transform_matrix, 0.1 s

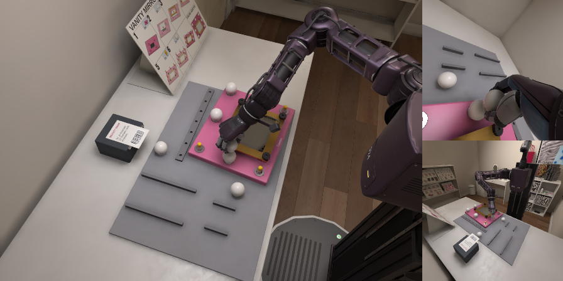R 467 -49 102, 1 0 -100, 72 69 0, 17, tips 9 24 103, 21 53 105, 5 52 103, -8 36 47, -18 35 43. Base. Camera 374 517 943, 15 -55 -82, -95 -32 4
matrix: -0.690 0.724 0.007 0.467 0.724 0.690 -0.003 -0.049 -0.007 0.003 -1.000 0.102; gripper: 0.017; thumb: 0.009 0.024 0.103; index: 0.021 0.053 0.105; middle: 0.005 0.052 0.103; ring: -0.008 0.036 0.047; little: -0.018 0.035 0.043
base: 0.000 0.000 0.000

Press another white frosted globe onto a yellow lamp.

matrix: -0.674 0.739 -0.002 0.424 0.739 0.674 0.004 -0.045 0.004 0.001 -1.000 0.095; gripper: 0.002; thumb: 0.014 0.053 0.090; index: 0.018 0.037 0.098; middle: 0.005 0.040 0.097; ring: -0.009 0.036 0.046
